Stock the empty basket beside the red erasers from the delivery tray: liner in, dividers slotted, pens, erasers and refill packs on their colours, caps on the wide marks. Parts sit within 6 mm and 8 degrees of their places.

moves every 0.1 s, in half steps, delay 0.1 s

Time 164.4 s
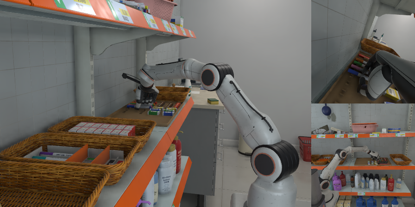C511 R477591661475594526521480596003t524549654i526585656m509561605r486557594l470556585e556532531

Rt500505500i500495500
Ri500495500
Rt500503500i500495500
Rt500500499i500498499m500500499r500500499
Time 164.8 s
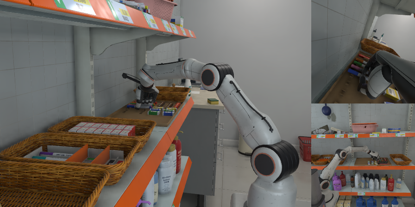C511 R477591661475594526521480596000t524552655i526582657m509561605r486557594l470556585e556532531

Rt501502498i501496497m500500496r500500496l500500497
Rt501503497m500500495l501500496
Rt501505498i501496498m500500495r500500496l501501496
Rm500500495r500500496l501501496
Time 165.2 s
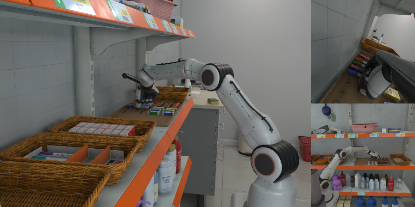C511 R477591661475594525521480596000t525551654i526580656m509561601r486557590l470556581e556532531

Rm500500496r500500496
Rt500505498m500500496r500501496l500501497
R501492496m500500496r499501496l500501497
R500476494m500500496r499501496l500501497
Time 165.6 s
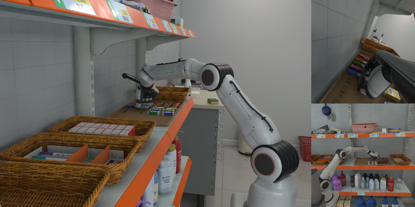C511 R477591661475594525521480596000t525552655i526581657m509562595r486558585l470557577e556532531

R498460482m500500496r500501496l500501497
R491458450498500499500
R484466419496500499500m500502497r500502498l500501498
R477472402496502499500
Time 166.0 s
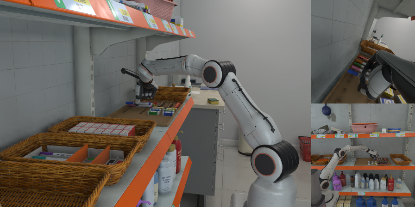C511 R476584654475594525521480596000t524552655i526581657m509562591r486559581l469558574e557529527

R476476395496502499500
R476482393494502498500r499502499
R477482391
R477484391494500498500
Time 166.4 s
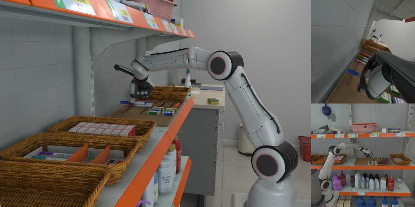C511 R470580631476594524523482596000t524552655i526581657m509564589r486561580l469559573e559520515

R479484392494500498500
R477486391494500500500
R477486391
R478488389
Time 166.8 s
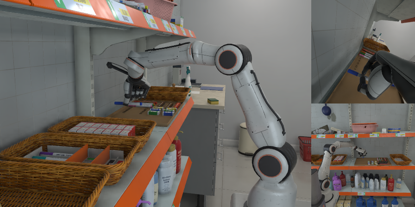C511 R465576608476595522523484596000t524552655i526581657m509564589r485561580l469559573e563515504

R479488392496500500500
R476488393496498500500
R477490391496498500500
R476490393496498500500
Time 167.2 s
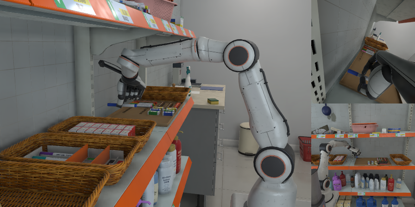C511 R460574585475595521523485596000t524552655i526581657m509564589r485561580l469559573e567511495

R474488392
R473490391497498501500
R472492393
R471492395497496501500
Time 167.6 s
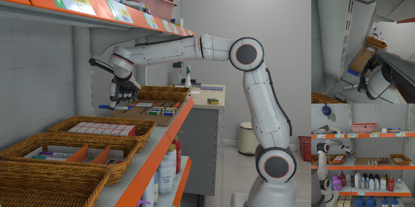C511 R455572561474594520522485596000t524552655i526581657m509564589r485561580l469559573e569510489

R469490394
R468490392499498502500
R469492394
R468492392500498500500
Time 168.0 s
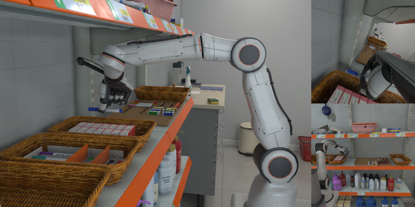C511 R448569539473594521521485597000t524552655i526581657m509564589r485561580l469559573e567510484

R468492392500496500500
R468494392
R469494396496498500500
R469496396496496500500
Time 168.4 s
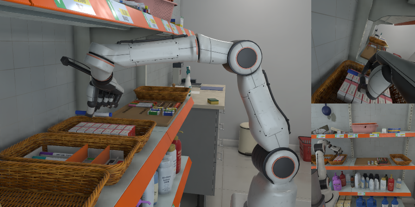C511 R441568515472594521520484597000t524552655i526581657m509564589r485561580l469559573e562512479

R467500394496496500500
R467504394494496500500
R469510396492498499500
R469520401491498501500
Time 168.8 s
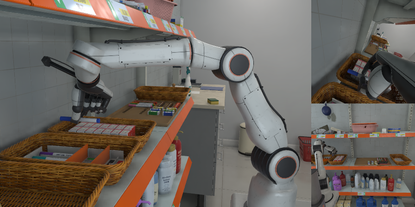C511 R434568492472594518518487597000t524552655i526581657m509564589r485561580l469559573e553516472

R470530403489498502500
R472542415487498501500
R477546430487498501500
R483542449489498502500
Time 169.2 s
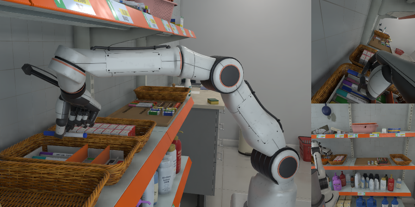C511 R428576472472595511518494598000t524552655i526581657m509564589r485561580l469559573e544523465

R489530466490498503500
R494518481
R499510491496500500500
R501502496
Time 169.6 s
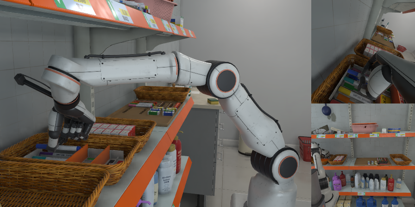C511 R425582465471595506518499598000t524552655i526581657m509564589r485561580l469559573e541526462

hold
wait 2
Rt501505497
hold
hold
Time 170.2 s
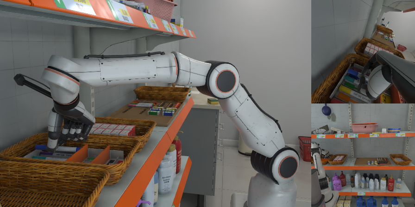C511 R425582464471596505518500598000t524552655i526581657m509564589r485561580l469559573e541527462

hold
hold
R503498503
R504500506
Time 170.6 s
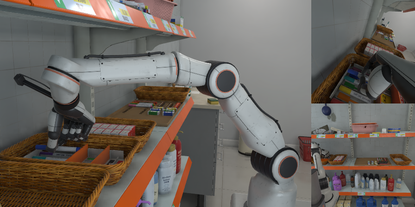C511 R425582464471596505518500598000t524552654i526581657m509564589r485561580l469559573e541526462

hold
hold
hold
R504506501
R504516501499502502500
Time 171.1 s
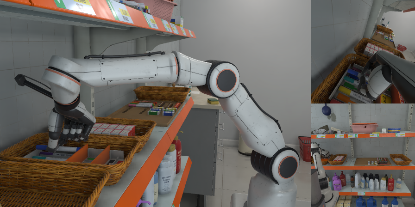C511 R425583465471595505518500598000t524552654i526581657m509564589r485561580l469559573e541526462

R503520503
R503516503
hold
R504500501500502500500t501504499i500497499
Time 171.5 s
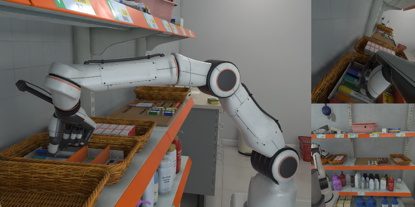C511 R425587465470595505519500598000t525552654i526581657m509564589r485561580l469559573e541526462

Rt500501500i500499500
Rt500499500i500501500
Rt500498500
Rt500497500i500503500
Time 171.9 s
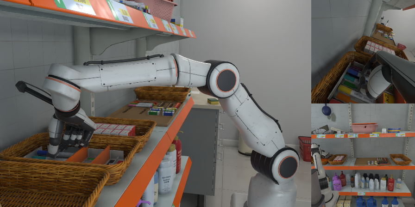C511 R425587465470595506520500598000t525552655i526581657m509564589r485561580l469559573e541526462

Ri500503500m500499505r500498503l501498503
Rm500499508r500497504l501497504
Ri499502500m500499507r500497504
Ri499502500r500499503l500500502
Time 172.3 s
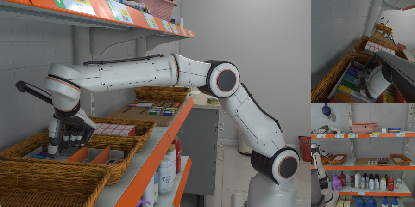C511 R425587465470595506520500598003t524549655i526583657m509562594r486559583l469557575e541526462

Rr500500502l500500502
Rr500501502
Rm500500501r500500502l501500502
Rr500500502
R504494501t500501500m500500508r500499507l501499506
